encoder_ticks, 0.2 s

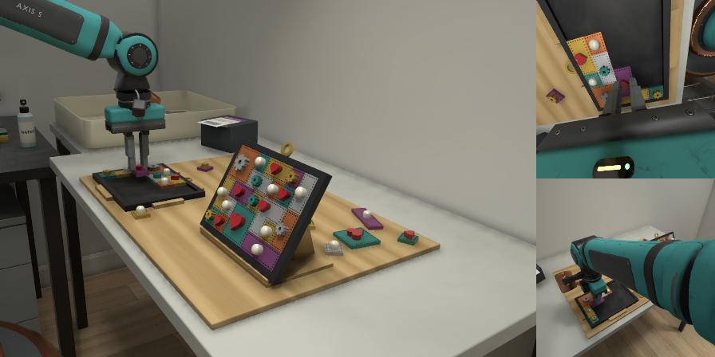R joints 11 -14 127 0 67 -90, 479 -85 51, 0 0 -100, -98 20 0, 15. Camera -31 -959 354, 68 66 -32, 70 -71 3
2178,1891,3490,2048,2809,1027,15

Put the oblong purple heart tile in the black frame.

2178,1893,3492,2048,2805,1028,0
